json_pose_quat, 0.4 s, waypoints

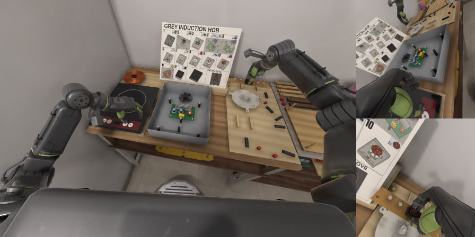R 669 -365 134, -5 1 -100, 96 -26 -5, 14, tips 14 33 124, 23 62 125, 5 62 125, -10 43 56, -22 42 51. L 400 223 108, 3 -1 -100, -59 81 -3, 37, tips 15 -21 124, 23 -73 125, 7 -72 125, -10 -40 66, -22 -39 60. Base. Head 3 55. Camera 97 4 555, 57 3 -82, 5 -100 0
{"right": {"position": [0.669, -0.365, 0.134], "rotation": [0.018, -0.795, -0.606, 0.017], "gripper": 0.014, "thumb": [0.014, 0.033, 0.124], "index": [0.023, 0.062, 0.125], "middle": [0.005, 0.062, 0.125], "ring": [-0.010, 0.043, 0.056], "little": [-0.022, 0.042, 0.051]}, "left": {"position": [0.400, 0.223, 0.108], "rotation": [0.014, -0.311, 0.950, -0.012], "gripper": 0.037, "thumb": [0.015, -0.021, 0.124], "index": [0.023, -0.073, 0.125], "middle": [0.007, -0.072, 0.125], "ring": [-0.010, -0.040, 0.066], "little": [-0.022, -0.039, 0.060]}, "base": [0.000, 0.000, 0.000], "head": [0.048, 0.957]}

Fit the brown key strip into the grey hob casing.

{"right": {"position": [0.574, -0.298, 0.137], "rotation": [0.018, -0.786, -0.618, 0.016], "gripper": 0.000, "thumb": [0.017, 0.062, 0.112], "index": [0.021, 0.046, 0.120], "middle": [0.005, 0.047, 0.118], "little": [-0.021, 0.042, 0.051]}, "left": {"position": [0.398, 0.222, 0.108], "gripper": 0.038, "little": [-0.021, -0.039, 0.060]}}
